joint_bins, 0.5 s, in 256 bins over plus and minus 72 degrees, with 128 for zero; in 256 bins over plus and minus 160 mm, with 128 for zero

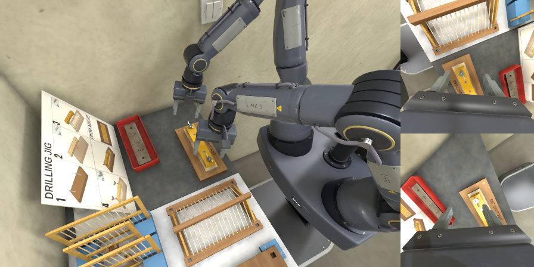R joints 51 7 28 118 -28 38 -72, 376 -378 931, 22 -2 -98, -88 42 -20, 71. L joints -48 53 12 87 -38 57 -36, 377 -179 932, 22 -2 -97, 88 -43 21, 78. Torso joints 491. Base. Camera 562 177 1530, -25 -57 -78, -91 42 -2

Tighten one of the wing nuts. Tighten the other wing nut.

141 115 119 137 209 100 27 255 105 118 106 146 101 117 171 255 128 128 128 128
